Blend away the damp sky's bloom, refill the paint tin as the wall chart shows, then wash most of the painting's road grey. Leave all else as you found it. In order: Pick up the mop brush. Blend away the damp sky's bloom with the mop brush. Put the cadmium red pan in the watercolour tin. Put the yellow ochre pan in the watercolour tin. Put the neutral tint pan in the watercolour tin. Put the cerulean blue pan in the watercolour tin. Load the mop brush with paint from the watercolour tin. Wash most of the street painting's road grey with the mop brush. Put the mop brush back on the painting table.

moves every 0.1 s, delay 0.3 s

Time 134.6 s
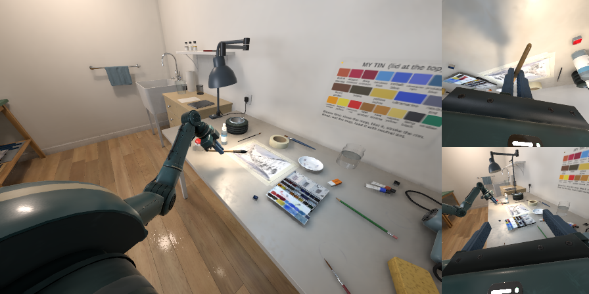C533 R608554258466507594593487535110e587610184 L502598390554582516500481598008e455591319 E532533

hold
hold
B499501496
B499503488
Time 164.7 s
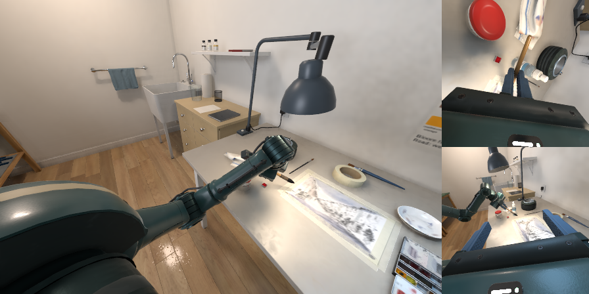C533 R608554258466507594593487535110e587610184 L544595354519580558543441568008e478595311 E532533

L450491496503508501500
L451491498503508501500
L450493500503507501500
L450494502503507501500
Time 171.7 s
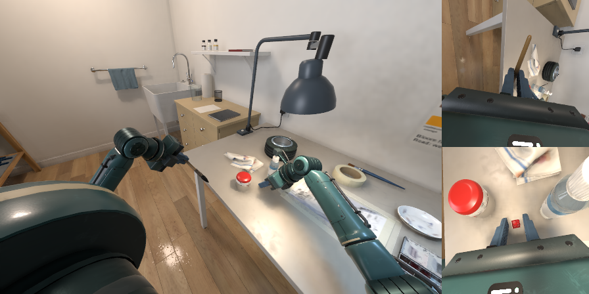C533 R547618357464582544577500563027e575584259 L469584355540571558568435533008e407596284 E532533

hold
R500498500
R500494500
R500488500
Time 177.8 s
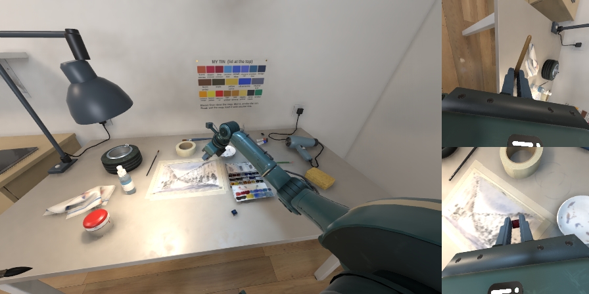C533 R483606387453582532556500583017e556586316 L373584267472571565509435575008e400596176 E475533

B502532466
B502534464
B501536462
B501536461
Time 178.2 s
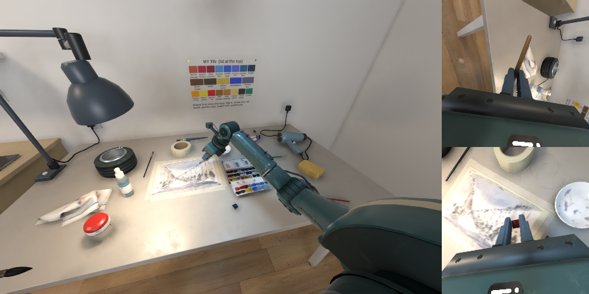C533 R483606387453582532556500583017e556586316 L373584267472571565509435575008e400596176 E475533

B501537460
B502539459
B502539459
B502539459
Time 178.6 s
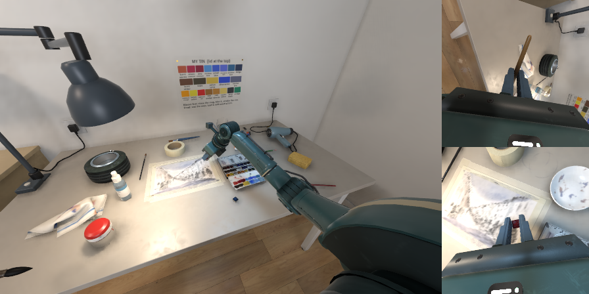C533 R483606387453582532556500583017e556586316 L373584267472571565509435575008e400596176 E475533

B501539459
B501539459
L500500500501500500500 B501539459
B502538460
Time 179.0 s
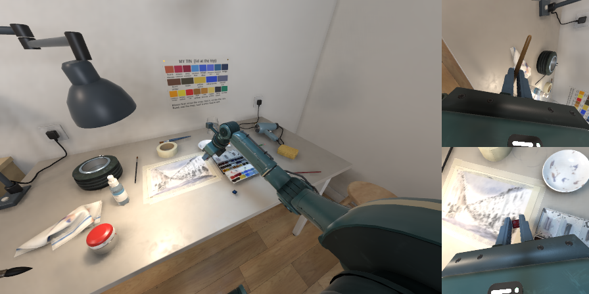C533 R483606387453582532556500583017e556586316 L373584267472571565509435575008e400596176 E475533

B502536462
B501535463
B501534464
B501532466
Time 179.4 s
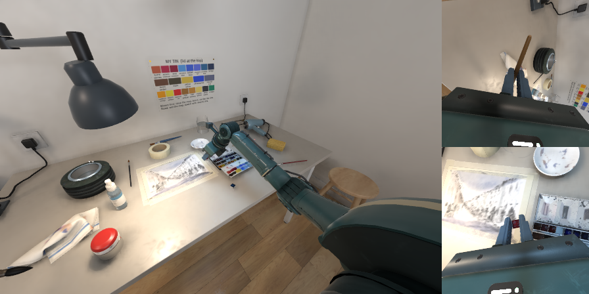C533 R483606387453582532556500583017e556586316 L373584267472570565509434575008e400596176 E475533

B501530469
B501528471
B501526473
B500523475
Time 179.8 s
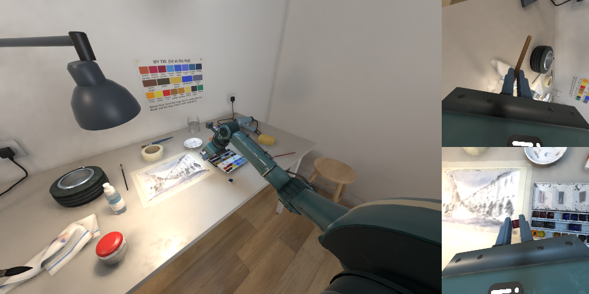C533 R483606387453582532556500583017e556586316 L373584267472571565508434575008e400596176 E475533

B500520478
B500517481
B501514485
B500512488
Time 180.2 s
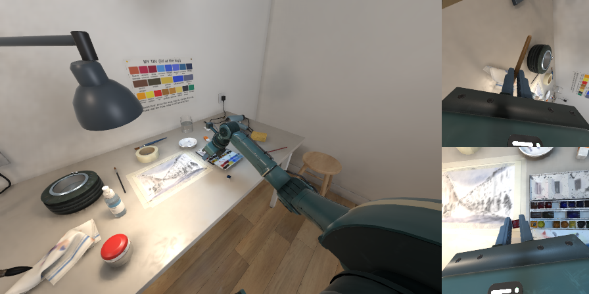C533 R483606387453582532556500583017e556586316 L373584267472571565508434575008e400596176 E475533

B500509491
B500505494
hold
hold
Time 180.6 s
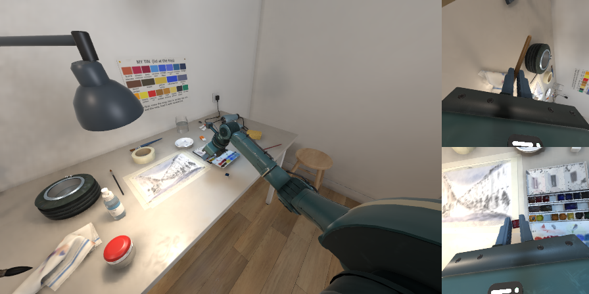C533 R483606387453582532556500583017e556586316 L373584267472571565509434575008e400596176 E475533

hold
hold
R504500503500501500500
R508500507500502500500
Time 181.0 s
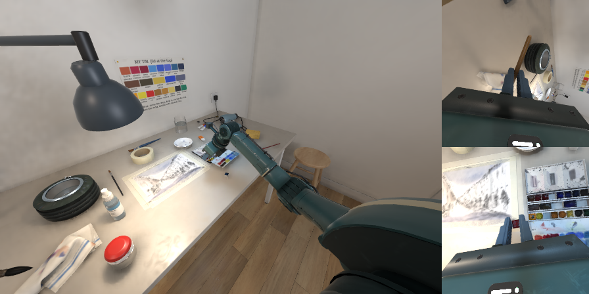C533 R483606387453582532556500583017e556586316 L373584267472570565509434575008e400596176 E475533

R516499513500504500500
R523499518500506500500
R526499521500506500500
R524499519500506500500
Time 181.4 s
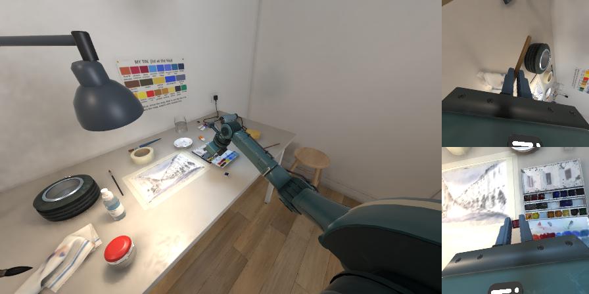C533 R485606389453582533557500582017e556586317 L373584267472570565509434575008e400596176 E475533

R518499515500505500500
R512499509500503500500
R505500504
hold
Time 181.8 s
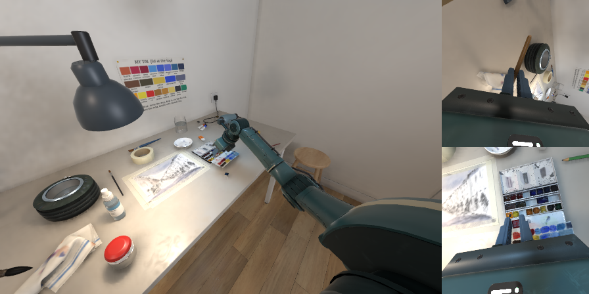C533 R496606397456582537565500576017e559584318 L373584267472570565509434575008e400596176 E475533

R500500500
hold
hold
hold
hold
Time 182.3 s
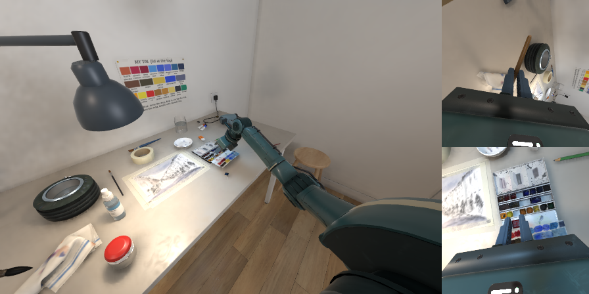C533 R498605399457582537566500575017e560583318 L373584267472570565509434575008e400596176 E475533

R497503502500500503500
R494507505500501506500
R491513509500501510500
R489516512500500513500
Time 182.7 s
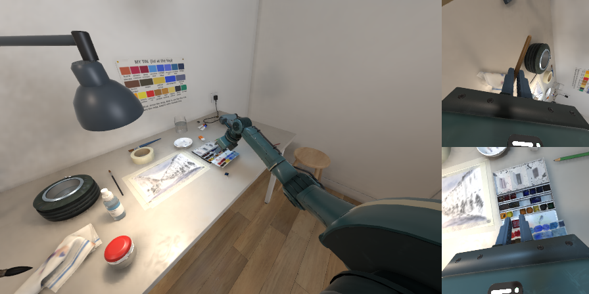C533 R498605399457582538566500575017e560583318 L373584267472570565509434575008e400596176 E475533

R490514510500500512500
R493509507500500508500
R496506503500500504500
R498505501
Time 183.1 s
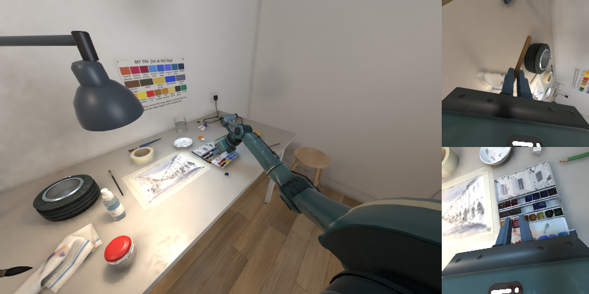C533 R494611403444574537565511575017e557586317 L373584267472570565509434575008e400596176 E475533

R500504500
R501503500
R502502501
R503501501
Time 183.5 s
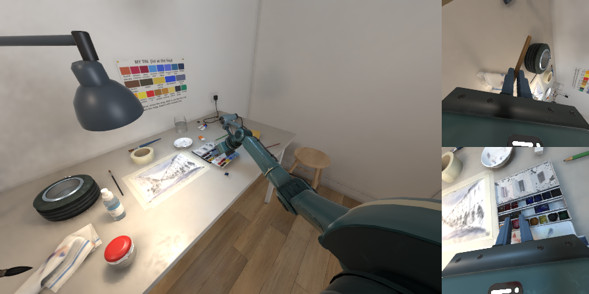C533 R492614405440571537564515575017e555587316 L373584267472570565509434575008e400596176 E475533

R503499501
R502500500500500499500
R501501500500500494500
R499502499500500488500
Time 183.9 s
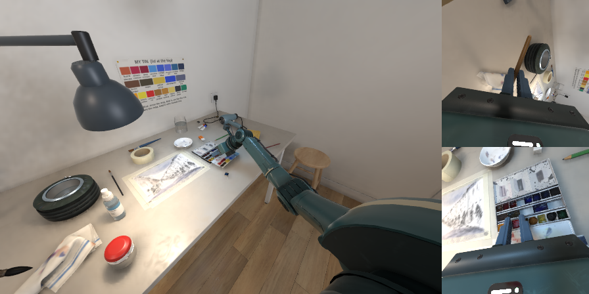C533 R493615405440571537564515575017e555587316 L373584267472570565509434575008e400596176 E475533

R498503499500500486500
R499504500501500487500
R499503500501500492500
R499500500500500497500
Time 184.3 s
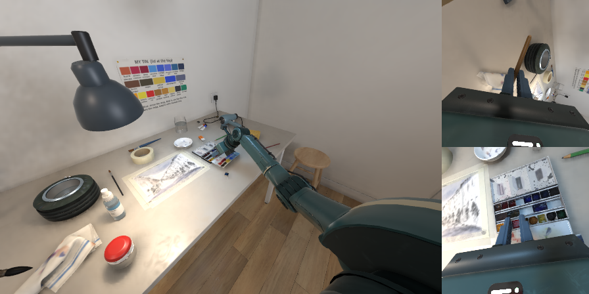C533 R493615405449578537565507575017e555585317 L373584267472570565509434575008e400596176 E475533

hold
R500500500
hold
hold
